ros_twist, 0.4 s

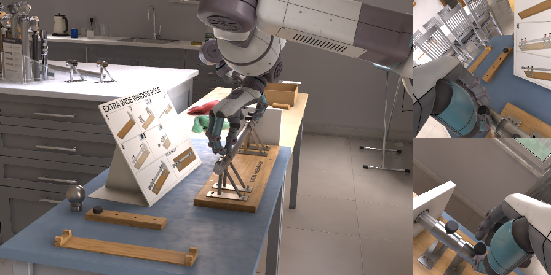R 704 -296 150, -7 -3 -100, -93 -35 7, 29, tips 21 34 154, 34 83 154, 9 83 154. L 612 131 150, 2 6 -100, -32 -95 -6, 15, tips 22 -40 153, 33 -75 154, 9 -75 154. Base. Camera 93 1379 533, 40 -88 -26, -91 -42 3

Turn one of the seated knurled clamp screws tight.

right_twist: {linear: {x: -0.001, y: -0.001, z: -0.002}, angular: {x: 0.02, y: 0.00, z: 0.00}}
right_gripper: {position: 0.013}
right_thumb: {thumb_x: 0.000, thumb_y: 0.016, thumb_z: -0.002}
right_index: {index_x: 0.000, index_y: -0.016, index_z: 0.000}
right_middle: {middle_x: 0.000, middle_y: -0.017, middle_z: 0.000}
left_twist: {linear: {x: 0.000, y: 0.000, z: 0.000}, angular: {x: 0.00, y: 0.00, z: 0.00}}
left_gripper: {position: 0.000}
left_thumb: {thumb_x: 0.001, thumb_y: -0.002, thumb_z: 0.000}
left_index: {index_x: 0.000, index_y: 0.000, index_z: 0.000}
left_middle: {middle_x: 0.000, middle_y: 0.001, middle_z: 0.002}
cmd_vel: {linear: {x: 0.000, y: 0.000}, angular: {z: 0.000}}
